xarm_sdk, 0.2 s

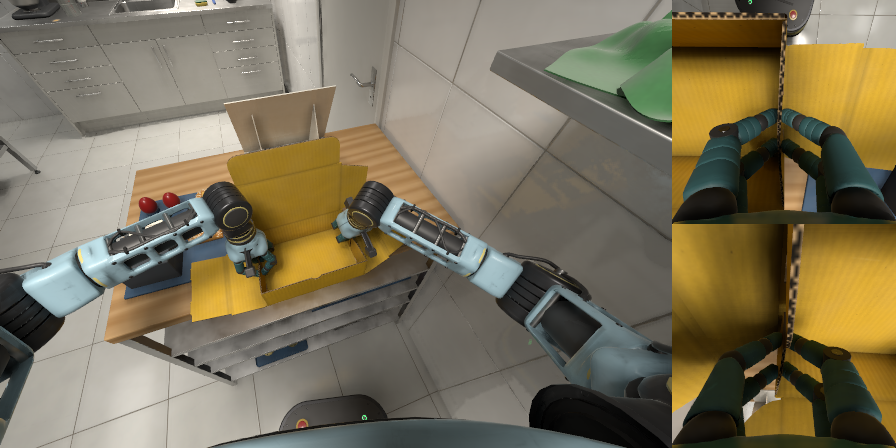R 535 -83 953, 41 12 -90, -32 95 -2, 0, tips 18 -7 131, 19 6 130, -19 1 129, -19 -12 125. L 453 149 950, 0 0 -100, -23 97 0, 0, tips 19 3 130, 19 -11 130, -19 -11 129, -19 3 127. Base. Head -6 52. Camera 126 -9 1512, 61 -6 -79, -11 -99 0
right.set_servo_cartesian([535.1, -82.5, 953.3, -178.9, 25.4, -160.9])
right.set_gripper_position(0)
right.move_thumb(18.4, -6.8, 130.7)
right.move_index(18.6, 5.8, 130.2)
right.move_middle(-18.6, 1.2, 129.3)
right.move_ring(-18.6, -12.4, 125.0)
left.set_servo_cartesian([453.2, 148.8, 949.8, -179.7, 0.2, -166.8])
left.set_gripper_position(0)
left.move_thumb(18.6, 3.0, 129.7)
left.move_index(18.6, -11.3, 130.0)
left.move_middle(-18.6, -11.0, 128.9)
left.move_ring(-18.6, 3.2, 127.1)
base.move(0.0, 0.0, 0.0)
head.move(-6.1, 52.0)

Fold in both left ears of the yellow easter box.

right.set_servo_cartesian([534.4, -79.6, 948.7, -179.1, 25.4, -160.9])
right.set_gripper_position(1)
right.move_thumb(18.4, -8.8, 130.7)
right.move_index(18.6, 7.8, 130.2)
right.move_middle(-18.6, 3.2, 129.3)
right.move_ring(-18.6, -14.4, 125.0)
left.set_servo_cartesian([453.2, 149.4, 947.7, -179.9, 0.0, -166.7])
left.move_thumb(18.8, -4.8, 125.2)
left.move_index(18.6, -2.0, 126.2)
left.move_middle(-18.6, -2.3, 125.1)
left.move_ring(-18.6, -9.0, 120.4)
